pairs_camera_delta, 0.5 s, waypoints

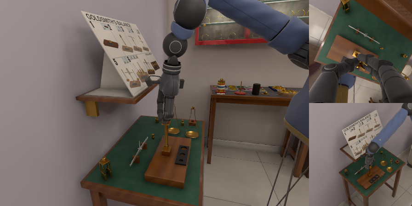R 39 53 636, -9 88 47, -13 -48 87, 2, tips 0 -15 176, 15 0 174, -15 19 178. Base. Camera 462, -4 -94 -33

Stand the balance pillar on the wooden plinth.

position x=+1 y=+7 z=+3 rotation rx=+0.2 ry=+0.1 rz=-0.4 grip=-2 thumb thumb_x=+0 thumb_y=+12 thumb_z=-5 index index_x=+0 index_y=-2 index_z=-1 middle middle_x=+0 middle_y=-18 middle_z=-7 | base forward=+0 left=+0 turn_left=+0.1
